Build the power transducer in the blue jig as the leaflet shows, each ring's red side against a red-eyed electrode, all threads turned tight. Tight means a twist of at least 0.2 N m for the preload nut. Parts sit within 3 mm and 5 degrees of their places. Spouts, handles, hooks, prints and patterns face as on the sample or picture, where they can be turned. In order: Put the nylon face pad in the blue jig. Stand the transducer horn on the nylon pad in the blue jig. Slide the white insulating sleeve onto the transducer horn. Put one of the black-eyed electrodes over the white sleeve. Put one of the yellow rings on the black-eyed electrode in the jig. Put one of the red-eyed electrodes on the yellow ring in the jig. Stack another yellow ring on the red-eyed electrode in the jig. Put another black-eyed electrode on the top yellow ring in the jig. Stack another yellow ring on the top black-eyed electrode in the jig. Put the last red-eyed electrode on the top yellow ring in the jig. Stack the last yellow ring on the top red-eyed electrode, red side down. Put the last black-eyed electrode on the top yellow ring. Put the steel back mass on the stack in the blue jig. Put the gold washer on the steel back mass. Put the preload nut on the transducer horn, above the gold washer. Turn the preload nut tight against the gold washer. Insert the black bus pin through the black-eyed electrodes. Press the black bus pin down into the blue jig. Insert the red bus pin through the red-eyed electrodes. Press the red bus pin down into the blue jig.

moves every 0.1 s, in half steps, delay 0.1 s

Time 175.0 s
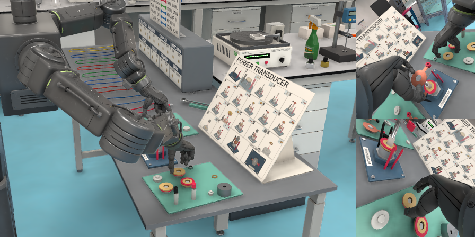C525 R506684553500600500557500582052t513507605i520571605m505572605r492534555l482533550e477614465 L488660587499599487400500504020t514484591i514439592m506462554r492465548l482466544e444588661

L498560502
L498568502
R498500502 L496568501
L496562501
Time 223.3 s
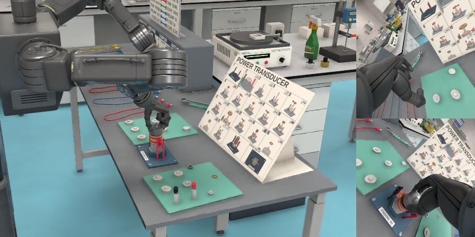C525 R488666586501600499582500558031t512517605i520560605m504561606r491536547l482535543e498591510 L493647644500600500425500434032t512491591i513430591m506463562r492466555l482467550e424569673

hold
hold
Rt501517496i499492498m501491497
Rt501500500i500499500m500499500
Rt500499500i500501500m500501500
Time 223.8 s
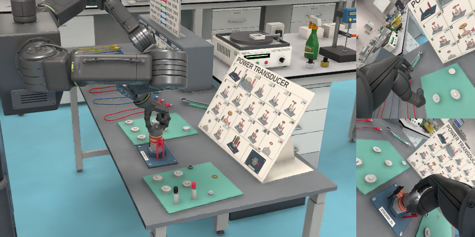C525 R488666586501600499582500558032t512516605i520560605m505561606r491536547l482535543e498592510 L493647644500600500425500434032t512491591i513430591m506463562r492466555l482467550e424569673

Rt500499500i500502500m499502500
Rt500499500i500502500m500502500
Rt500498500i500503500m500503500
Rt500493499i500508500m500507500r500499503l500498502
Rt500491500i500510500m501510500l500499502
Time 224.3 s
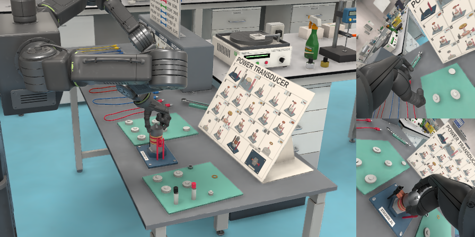C525 R488666586501600499582500558039t512513605i520563605m504565606r491536547l482535543e498592510 L493647644500600500425500434032t512491591i513430591m506463562r492466555l482467550e424569673

Rt500493500m501507500r500498506l501498505
Rt501497500m501503499r500499503l500499502
Rl501498503
Rr500500502l501499502
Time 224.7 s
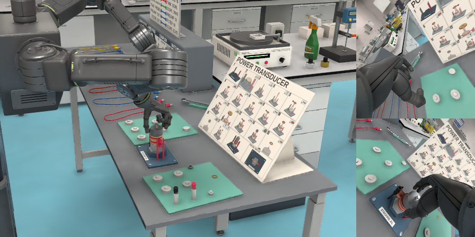C525 R488666586501600499582500558054t513506604i520572605m505572605r491534552l482532548e498592510 L493647644500600500425500434032t512491591i513430591m506463562r492466555l482467550e424569673

Rt500501500
hold
Rr500500502l500500501
hold
R498496500
R498486500l500501501
R498466498
R501438496
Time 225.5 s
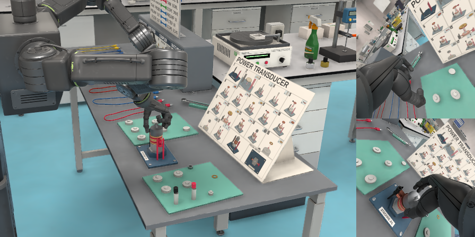C525 R488665586501600499582500558054t513506605i520572605m505572605r491534555l482533550e498591510 L493647644500600500425500434032t512491591i513430591m506463562r492466555l482467550e424569673

R513430486500502500500
R534440472500504500500
R563468449500508502500e486474426
R592498427500510502500e482492409
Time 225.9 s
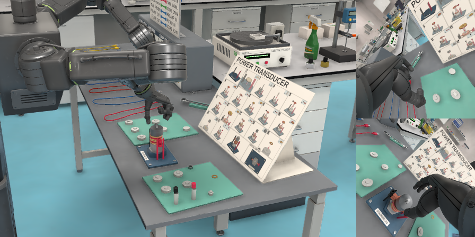C525 R489657585501600499582500557054t513506605i520573605m505572605r491534555l482533550e497586506 L493647644500600500425500434032t512491591i513430591m506463562r492466555l482467550e424569673

R616530411502512500500e477510400
R628560399502514500500
R633588394502514500500
R636606393500514500500
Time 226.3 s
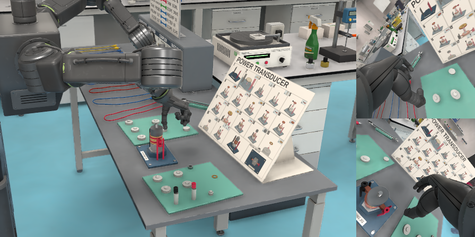C525 R505659573500600500585500552054t513506605i520573605m505572605r491534555l482533550e494586491 L493647644500600500425500434032t512491591i513430591m506463562r492466555l482467550e423570673

R629612395500514498500e485552454
R617606405500512498500e487556471
R593586423500510498500e490554480
R564560446
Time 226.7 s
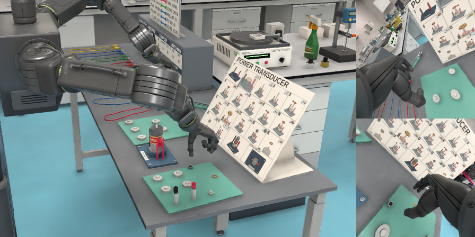C525 R528677556499600500589501545054t513506605i520573605m505572605r491534555l482533550e491596481 L493647644500600500425500434032t512491591i513430591m506463562r492466555l482467550e423570673

R535534468498504498500
R515516485
hold
hold
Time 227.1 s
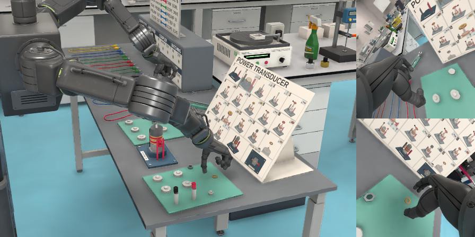C525 R534683551500600500590500543054t513506605i520573605m505572605r491534555l482533550e490599480 L493647644500600500425500434032t512491591i513430591m506463562r492466555l482467550e423570673

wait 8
R498498502
hold
hold
Rt500499500i500501500
Rt500496500i498505500m499491498
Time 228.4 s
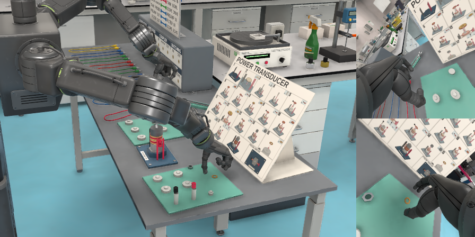C525 R534683551500600500590500543054t513506605i520573605m505572605r491534555l482533550e490600480 L493647644500600500425500434032t512491591i513430591m506463562r492466555l482467550e423570673

Rt500490500i496511500m499472483
Rt500486499i494514499m500466468
Rt500487498i495511498m501475465
Rt500492499
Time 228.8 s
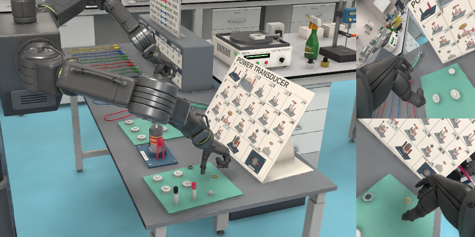C525 R534683551500600500590500543057t513493604i514588605m505539576r491534555l482533550e490600480 L493647644500600500425500434032t512491591i513430591m506463562r492466555l482467550e423570673

Rm501497490
Rm500499495
Rm500500496
hold
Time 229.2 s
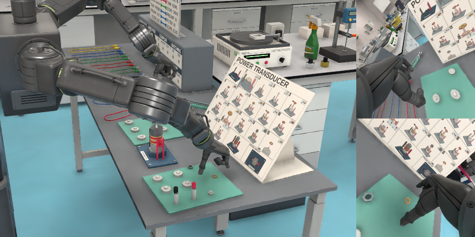C525 R534683551500600500590500543059t512490603i513585605m505536565r491534555l482533550e490600480 L493647644500600500425500434032t512491591i513430591m506463562r492466555l482467550e423570673

hold
Rm500500499
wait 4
Rt500508501i499496500
R498500500t500511498i499491494
Rt500514493i500489491
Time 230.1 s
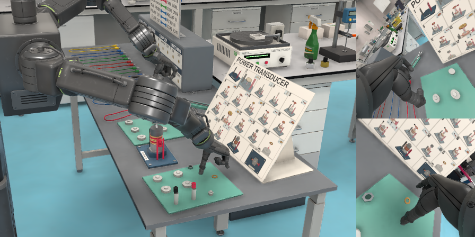C525 R534683551500600500590500543053t513494604i513582606m505536562r491534555l482533550e490600480 L493647644500600500425500434032t512491591i513430591m506463562r492466555l482467550e423570673

Rt500512487i500492488
Rt500510488i500492489
Rt501511493i501490494
Rt501510497i501490497
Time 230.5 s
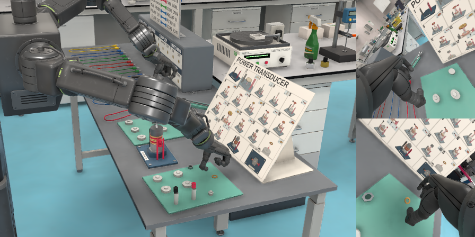C525 R535684551500600500590500543031t513509592i512569593m505536562r491534555l482533550e490600480 L493647644500600500425500434032t512491591i513430591m506463562r492466555l482467550e423570673

Rt500504499i500497498
Rt500499500i500499500
Rt500501500i500498500
hold
Rt500504500
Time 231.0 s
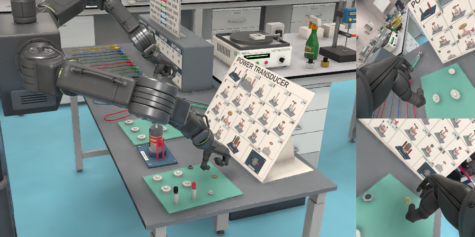C525 R534684551500600500590500543020t514516591i514561591m505536562r491534555l482533550e490600480 L493647644500600500425500434032t512491591i513430591m506463562r492466555l482467550e423570673

Rt500505498i501494498m500500499l500500499
Rt500500499i500499500m500501500l501500500
R498500500t500502499i500497499m500501500
R498502500t500499501i499503501m500500501
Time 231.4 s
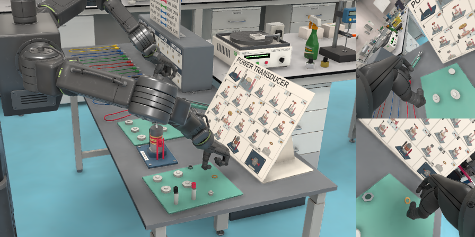C525 R534684551500600500590500543016t514519590i514558591m505537562r491534555l482533550e490600480 L493647644500600500425500434032t512491591i513430591m506463562r492466555l482467550e423570673

R498504500i500502501
R498506500
R500508500
R500508500
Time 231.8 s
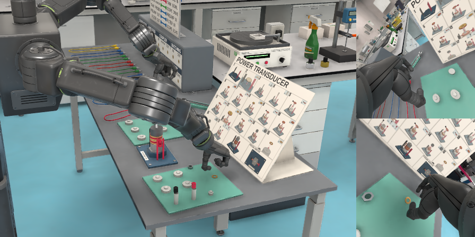C525 R535684551500600500590500543017t514519591i514560592m505537563r491534555l483533550e490600481 L493647644500600500425500434032t512491591i513430591m506463562r492466555l482467550e423570673

R500508500
R498506500
R498508500
R498514500
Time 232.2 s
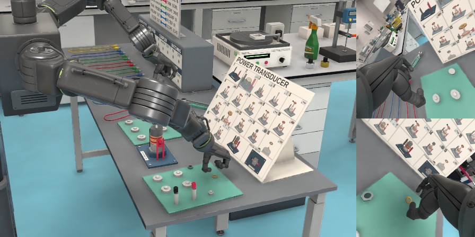C525 R535686551500600500590500543017t514519591i514560592m505537563r491534555l483533550e490601481 L493647644500600500425500434032t512491591i513430591m506463562r492466555l482467550e423570673

R498522500
R498528500
R498530500
R498524500
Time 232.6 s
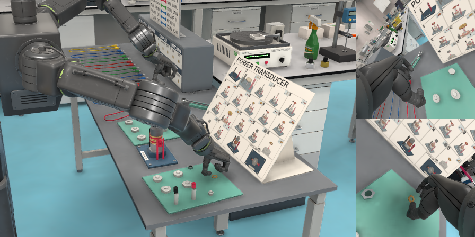C525 R535689551500600500590500543017t514519591i514560592m505537563r491534555l483533550e490603482 L493647644500600500425500434032t512491591i513430591m506463562r492466555l482467550e423570673

R496516499
hold
hold
hold
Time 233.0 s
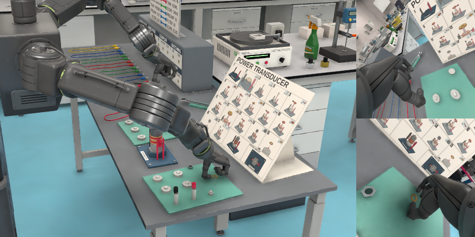C525 R535692551500600500590500543017t514519591i514560591m505537563r491534555l483533550e490605483 L493647644500600500425500434032t512491591i513430591m506463562r492466555l482467550e423570673

R498502500t501501500i500499500
Rt501505500i500495500
hold
hold
Rt500502500i501495500
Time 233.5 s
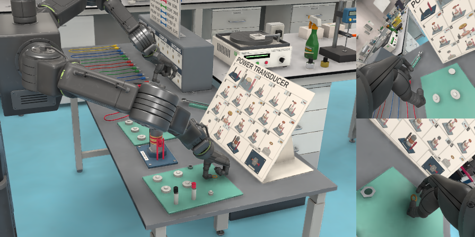C525 R535692551500600500590500543012t515522591i514557591m505537563r491534555l483533550e490605483 L493647644500600500425500434032t512491591i513430591m506463562r492466555l482467550e423570673

hold
Rt500502500i501495501
Rt500502500i500496501
Rt500502500i500495501
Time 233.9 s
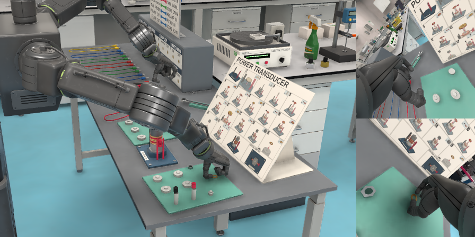C525 R535692551500600500590500543008t515525591i515553592m505537563r491534555l483533550e490605483 L493647644500600500425500434032t512491591i513430591m506463562r492466555l482467550e423570673

R496502499t500503500i500495500
Rt500503500i501495500
Rt500500499i500498499m500500499
Rt500503498i501495498m500500498r500500498l500500498
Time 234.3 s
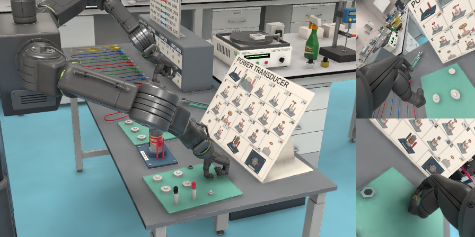C525 R535692551500600500590500543005t515526591i515551592m505536563r491534555l483533550e490605483 L493647644500600500425500434032t512491591i513430591m506463562r492466555l482467550e423570673

Ri501495497m500500497
Rt501505498i501495498m500500497r500500497
Rm500500497l500500498
Rm500500497r500500498
R496500499r500500498l501500498
R496498499m500500497r500500498l501501498
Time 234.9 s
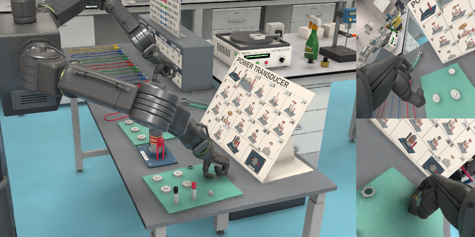C525 R535692551500600500590500543006t515525591i515551592m505537558r492534552l482533547e490605483 L493647644500600500425500434032t512491591i513430591m506463562r492466555l482467550e423570673

R496494499
R496488499m500500498r500501498l500500498
R498480500
R498476500
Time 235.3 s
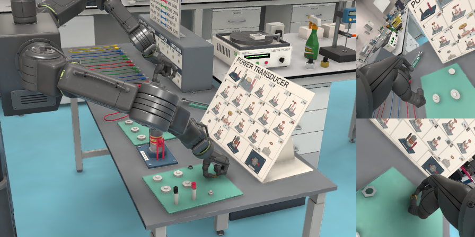C525 R535691551500600500590500543006t515525591i515551592m505537555r492534550l482534545e490605482 L493647644500600500425500434032t512491591i513430591m506463562r492466555l482467550e423570673

R500478500
R498484500
R498490500m500501499r500501499l500501500
hold
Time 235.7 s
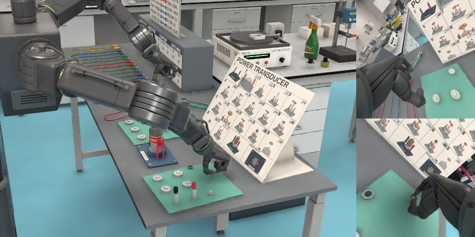C525 R535688551500600500590500543006t515525591i515551592m505537555r492535549l482533544e490603481 L493647644500600500425500434032t512491591i513430591m506463562r492466555l482467550e423570673

hold
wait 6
R493488503
R484474509500502500500
R462444527e502470498
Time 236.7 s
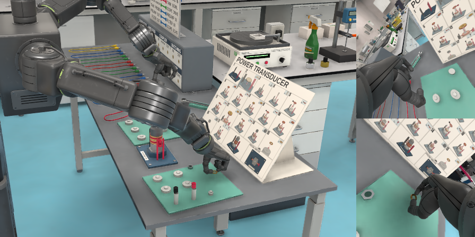C525 R535687551500600500590500543006t515525591i515551592m505538554r492536548l482534544e490602481 L493647644500600500425500434032t512491591i513430591m506463562r492466555l482467550e423570673

R438416545500504500500e504458501
R409392565500506500500e509452514
R388378581500506500500e513448527
R373372593500508500500e521448549
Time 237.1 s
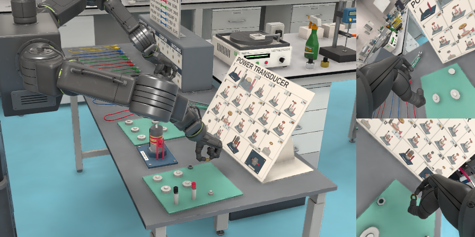C525 R527677556500600500591500542006t515525591i515551592m505538554r492536548l482534544e490598481 L493647644500600500425500434032t512491591i513430591m506463562r492466555l482467550e423570673

R367376596500508502500e525448570
R364400597500508502500e529436602
R367432596500506502500e524416633
R376478587500506500500e517416657
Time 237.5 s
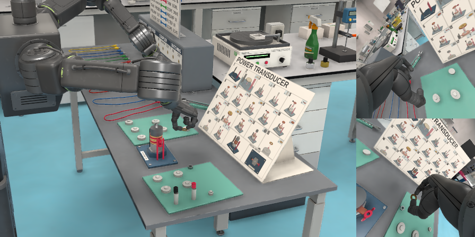C525 R506657573500600500593500537006t515525591i515551592m505538554r492536548l482534544e495586495 L493647644500600500425500433032t512491591i513430591m506463562r492466555l482467550e423570673

R396514573498506500500e506430660
R422530552e498454632
R451530531e497474587
Re497488546
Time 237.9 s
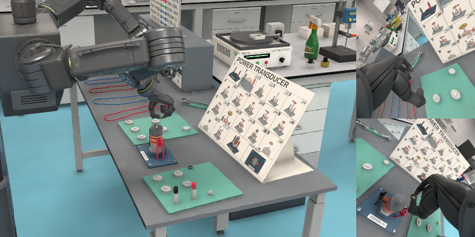C525 R491657583500600500594500535006t515525591i515551592m505538554r492536548l482534544e496578513 L493647644500600500425500434032t512491591i513430591m506463562r492466555l482467550e423570673

R489510504t500504498i500497499m500500501
Rt500503498r500500501l500500501
Rm500499502
Rm500499502r500499502
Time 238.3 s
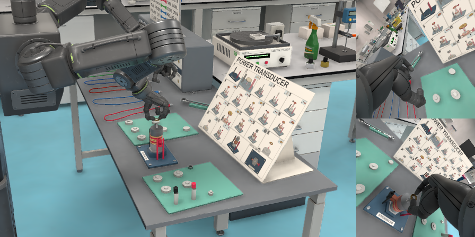C525 R488660585500600500594500534006t515526591i515551592m505538555r492536548l482534544e495577519 L493647644500600500425500434032t512491591i513430591m506463562r492466555l482467550e423570673

Rl501500501
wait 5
R499500496
hold
hold
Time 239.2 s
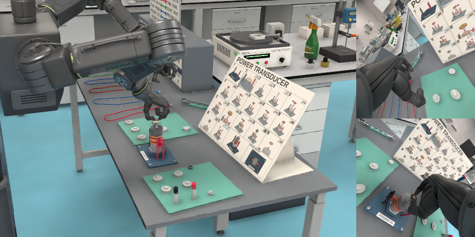C525 R488660585500600500594500534006t515525590i515551592m505537556r492535551l482534546e495577519 L493647644500600500425500434032t512491591i513430591m506463562r492466555l482467550e423570673

hold
hold
R498498498503500496500
R496500497505500495500
R496504497505500493500
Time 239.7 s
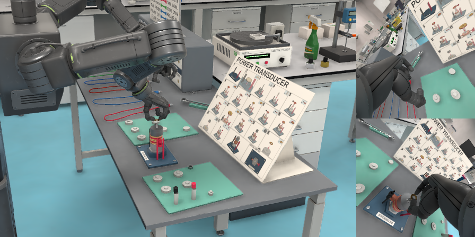C525 R488660585501600501594499535006t515525590i515551592m505537556r492535551l482534546e496577519 L493647644500600500425500434032t512491591i513430591m506463562r492466555l482467550e423570673

R496512497505500493500
R496522499
R498530500503500496500
R498528500e502520513
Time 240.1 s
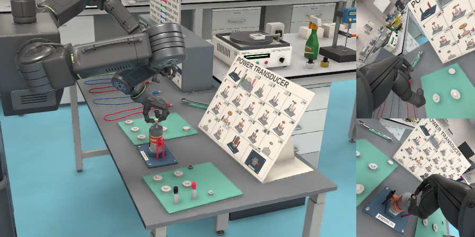C525 R488663585504600503594495534006t515525590i515551592m505537556r492535551l482534546e496580520 L493647644500600500425500434032t512491591i513430591m506463562r492466555l482467550e423570673

R498522498
R498514498
hold
hold
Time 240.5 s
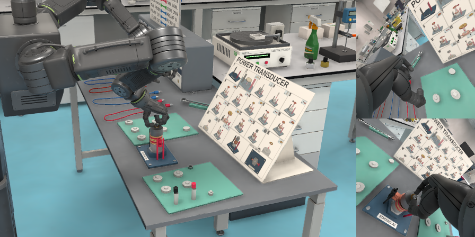C525 R488666585504600503594495534006t515525590i515551592m505537556r492535551l482534546e496582521 L493647644500600500425500434032t512491591i513430591m506463562r492466555l482467550e423570673

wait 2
R498496498t500501500i500498499
Rt500501500i500499500
R498494498t500499500i500501500
R498492500t500498500i500502500
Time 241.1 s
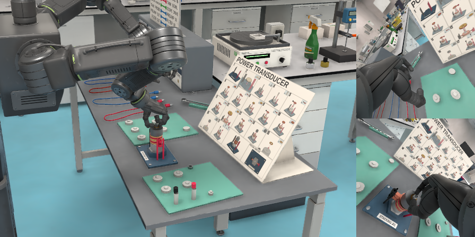C525 R488666585504600503594495534006t515525590i515551592m505537556r492535551l482534546e496582521 L493647644500600500425500434032t512491591i513430591m506463562r492466555l482467550e423570673

R498482500t500497500i500503500
R498466500t499492501i499509499m500500503r500500502l500500501e495464497
R500444498500496500500t499494500i499509499m500500504r500499503l500499503e488444487
R503430495500490500500m500500504l500499503e485434473
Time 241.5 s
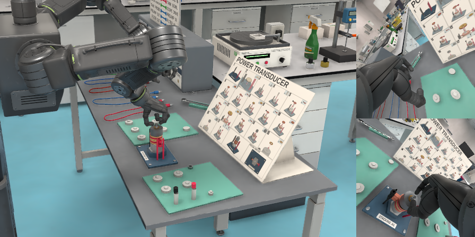C525 R488664585504600503594495534011t515522591i515554592m505536557r492535551l482534546e496580520 L493647644500600500425500434032t512491591i513430591m506463562r492466555l482467550e423570673

R511440486500472500500m500500503r500499502l500499502e487446442
R523460478498450498500m500500502r500500502l500500501e489464414
R535482468498428500500l500500501e493506372
R542492464498410500500l500500501e490540345
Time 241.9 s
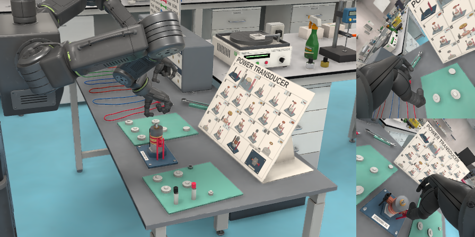C525 R490655584504600503589495545018t514518590i514561591m505536561r492533554l482533549e494571513 L493647644500600500425500434032t512491591i513430591m506463562r492466555l482467550e423570673

R549498457498402500500e483556340
R550500455498398498500e476550365
R547504458500404498500e476532405
R542506466502412498500e480506445
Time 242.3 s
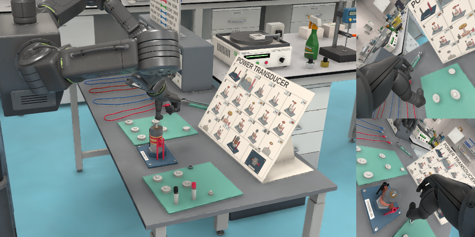C525 R497654578502600502558497582018t514518590i514561591m505536562r492534555l482533550e492577491 L493647644500600500425500434032t512491591i513430591m506463562r492466555l482467550e423570673

R540512471502420498500e490500478
R542528476501426496500e500538482 L498500502
R542546476501426496500e507580485
R540568471500422498500
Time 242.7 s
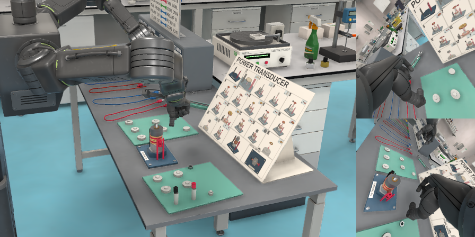C525 R503657573501600502516498599018t514518590i514561591m505536562r492534555l482533550e490579483 L493647644500600500425500434032t512491591i513430591m506463562r492466555l482467550e423570673

R542592466498412500500
R542606464498406502500
R540608465498406502500
R532594472500418502500
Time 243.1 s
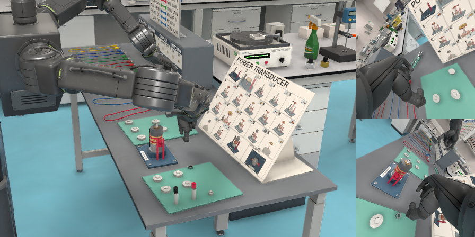C525 R511669568501600500473500596018t514518590i514561591m505536562r492534555l482533550e492596484 L493647644500600500425500434032t512491591i513430591m506463562r492466555l482467550e423570673

R520568480502440500500
R511542488502462500500
hold
R501508496
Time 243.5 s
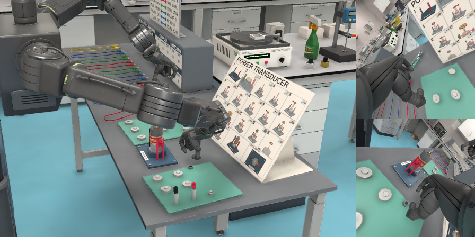C525 R515682564499600500440499580018t514518590i514561591m505536562r492534555l482533550e493608491 L493647644500600500425500434032t512491591i513430591m506463562r492466555l482467550e423570673

hold
hold
hold
hold
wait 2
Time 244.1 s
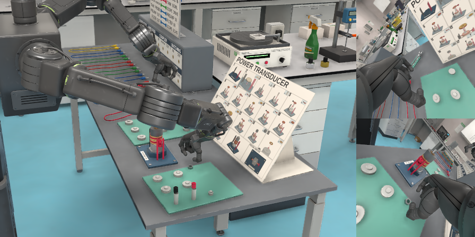C525 R516683564499600500437499578018t514518590i514561591m505536562r492534555l482533550e493609492 L493647644500600500425500434032t512491591i513430591m506463562r492466555l482467550e423570673

hold
R500502500
R502506500t500503499i500497499m500500499e504498513
R500518500t500502500i500498500m500500501e503506515
R500530500m500500501
R498540498498500498500t500504500i500497500m500500498r500500498l500500498
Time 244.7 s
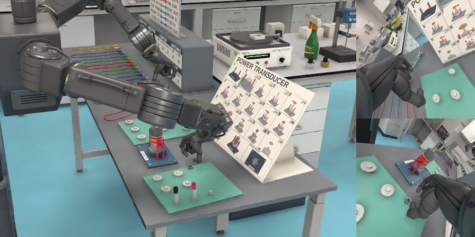C525 R516684564499600500437499578016t514520590i514559591m505536562r492534555l482533550e494609493 L493647644500600500425500434032t512491591i513430591m506463562r492466555l482467550e423570673

R498540498t500499500i500499500m500501500r500500501l500500501
R498532500t500499500i500500501m500500501r500500501
R496522499m500500501l500500501
R498512500i500501500
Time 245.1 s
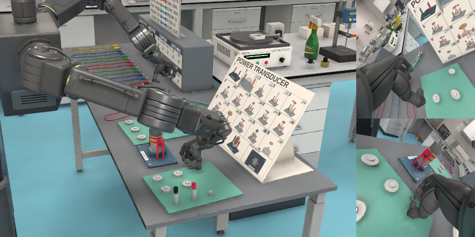C525 R516690564500600500437500578015t514520590i514558592m505537562r492534555l482533550e493612495 L493647644500600500425500434032t512491591i513430591m506463562r492466555l482467550e423570673

hold
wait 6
R496498501
hold
hold
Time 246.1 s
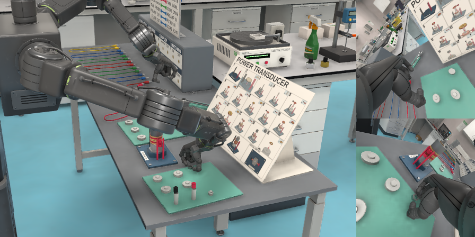C525 R516692564500600500437500578016t514519590i514559591m505537562r492534556l482533550e493613496 L493647644500600500425500434032t512491591i513430591m506463562r492466555l482467550e423570673

R498498500
hold
hold
Rt501505500i501495500
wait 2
